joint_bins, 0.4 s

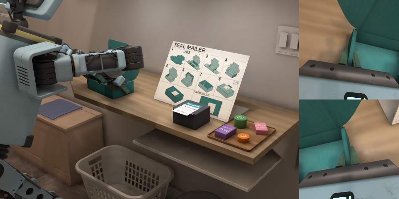R joints 118 28 -111 108 43 -72 98, 577 -113 22, 63 -5 -78, -7 -100 1, 9. L joints 99 31 -88 106 32 -76 79, 592 96 27, 67 -5 -74, -6 -100 1, 10. Torso joints 404. Base. Camera -672 -1470 738, 67 64 -38, 68 -73 -2

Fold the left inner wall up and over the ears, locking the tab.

128 128 128 127 128 129 128 0 126 127 126 125 125 131 129 19 128 128 128 128
